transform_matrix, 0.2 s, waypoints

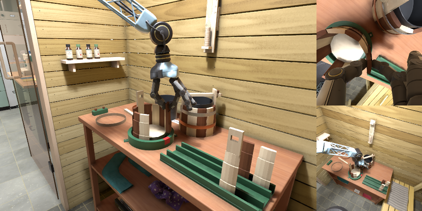R 547 -553 951, -1 -11 -99, -15 -98 11, 5, tips 0 -16 175, 30 103 173, 0 13 177, -30 95 176. Camera -203 -622 1191, 94 14 -31, 14 -99 0
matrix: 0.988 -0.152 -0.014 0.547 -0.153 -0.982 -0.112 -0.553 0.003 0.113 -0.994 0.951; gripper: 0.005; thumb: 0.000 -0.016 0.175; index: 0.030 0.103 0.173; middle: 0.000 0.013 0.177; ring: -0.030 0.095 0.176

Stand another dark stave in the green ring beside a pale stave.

matrix: 0.988 -0.155 -0.015 0.547 -0.156 -0.982 -0.107 -0.553 0.002 0.108 -0.994 0.950; gripper: 0.000; thumb: 0.000 -0.004 0.170; index: 0.030 0.108 0.170; middle: 0.000 -0.006 0.169
